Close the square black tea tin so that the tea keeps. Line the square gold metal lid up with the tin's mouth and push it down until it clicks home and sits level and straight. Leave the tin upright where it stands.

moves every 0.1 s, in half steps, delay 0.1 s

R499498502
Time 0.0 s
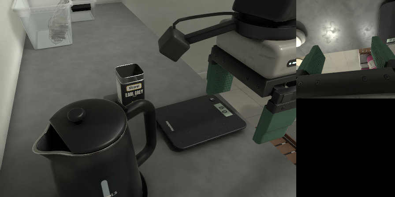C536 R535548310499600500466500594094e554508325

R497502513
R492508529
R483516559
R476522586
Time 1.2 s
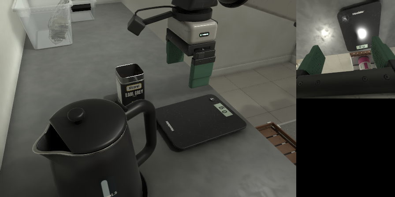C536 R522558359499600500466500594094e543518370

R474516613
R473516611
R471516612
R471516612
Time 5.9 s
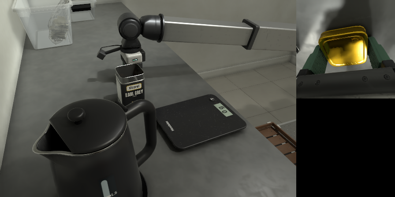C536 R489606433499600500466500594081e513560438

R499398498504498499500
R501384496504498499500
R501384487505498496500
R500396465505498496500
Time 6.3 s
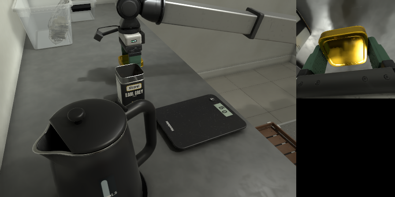C536 R489586432500600502465498594081e513541435

R501418437505498496500
R504454410506498498500
R503486393506498498500
R502504389506498498500
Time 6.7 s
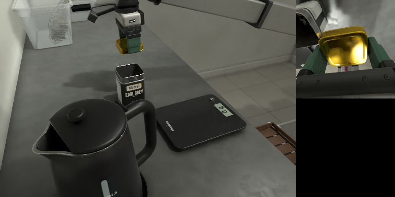C536 R489573419502600506463495593081e512531419

R502506396503496497500
R501504421503496497500
R500502450
R500500477502500499500
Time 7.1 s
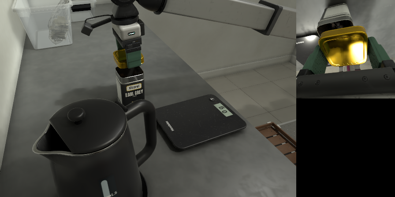C536 R490574400503600509461493592081e511532403

hold
hold
hold
R500498500
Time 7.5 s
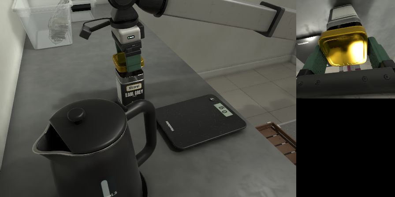C536 R490574398503599510461492592081e511532401

R500500500
R500504500
R501508502
R501510502500498500500
R501510502
R500510500
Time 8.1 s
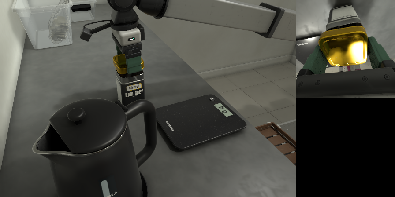C536 R490576398503599510461492592081e512534401

R500510500
R500510500
R501508502
R501508502
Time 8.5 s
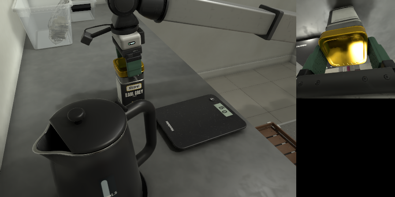C536 R490578398503599510461492592081e512536401

R501506504
R502504506
R502500508
R502500508
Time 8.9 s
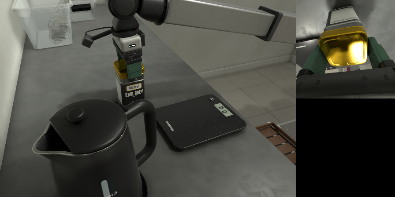C536 R490580399503599510461492592081e512538402

R504502505498500501500
R504506505494500502500
R501508502491500505500
R501510502489500505500
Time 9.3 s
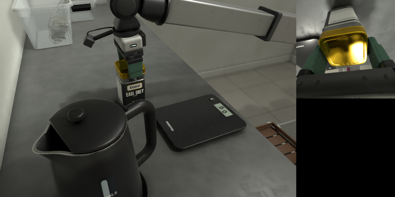C536 R491581400503600507461494592081e513539405

R500510500487500506500
R500508500489500505500
R500504500
R500500500498500501500
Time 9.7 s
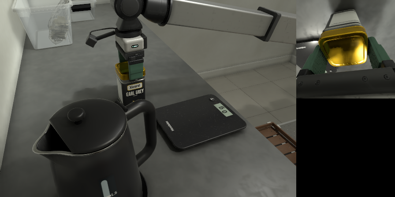C536 R491583400499600500461500592081e515540408

hold
R500498500
hold
R500504500
R500508500
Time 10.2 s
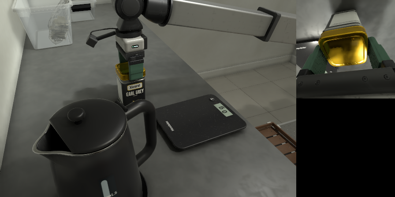C536 R491583400499600499461500592081e515541408

R500512500
R500512500
R500514500
R500516500
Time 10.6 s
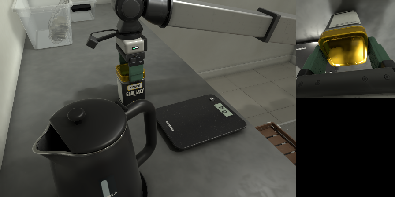C536 R491584400499600499461500592081e515542408

R500516500
hold
hold
R500506500
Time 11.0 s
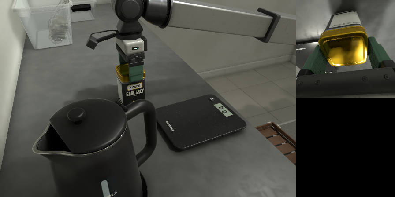C536 R491584400499600500461500592081e514542408

R500498500500500500513
R500496500
hold
hold
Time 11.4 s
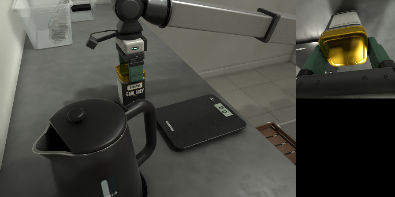C536 R491584400499600500461500592094e514541408

R500494500
R501478502
R502458501
R510428506
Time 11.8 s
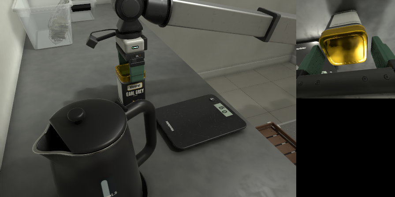C536 R491582401499600500461500592094e515538408

R519408507
R529414513
R528440511
R519472509
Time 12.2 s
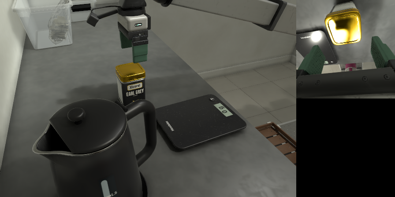C536 R495566402499600500461500592094e519524410

R507490504
hold
hold
hold
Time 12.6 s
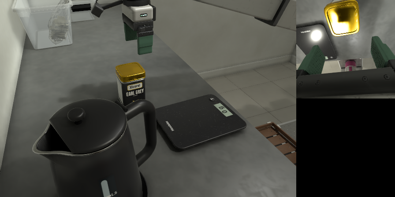C536 R497564403499600500461500592094e520523410

hold
hold
hold
hold
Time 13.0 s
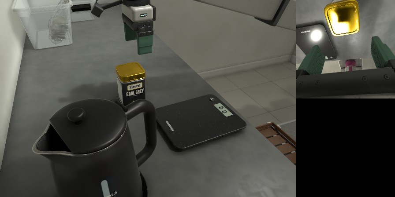C536 R497564403499600500461500592094e520523410

hold
hold
hold
hold
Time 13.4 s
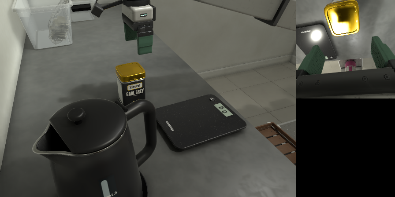C536 R497564403499600500461500592094e520523410

done
